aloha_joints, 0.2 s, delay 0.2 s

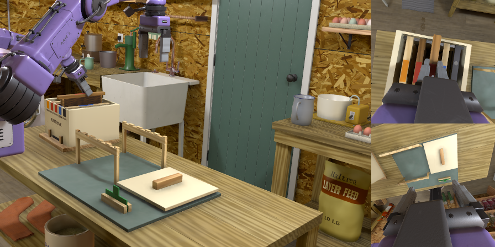R joints 140 -9 22 46 30 -115 60, 583 -70 1302, 0 0 -100, 0 -100 0, 94. L joints 115 57 46 64 -51 -51 9, 679 508 1073, 55 -2 -84, -4 -100 0, 20. Torso joints 844. Base. Camera -266 -1157 1464, 65 71 -26, 74 -67 5
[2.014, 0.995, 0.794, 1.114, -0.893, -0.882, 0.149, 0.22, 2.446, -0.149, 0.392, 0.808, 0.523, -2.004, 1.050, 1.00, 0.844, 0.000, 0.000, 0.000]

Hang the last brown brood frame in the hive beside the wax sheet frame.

[1.927, 0.991, 0.808, 1.103, -0.912, -0.797, 0.115, 0.00, 2.447, -0.148, 0.393, 0.808, 0.524, -2.006, 1.051, 1.00, 0.843, 0.000, 0.000, 0.000]
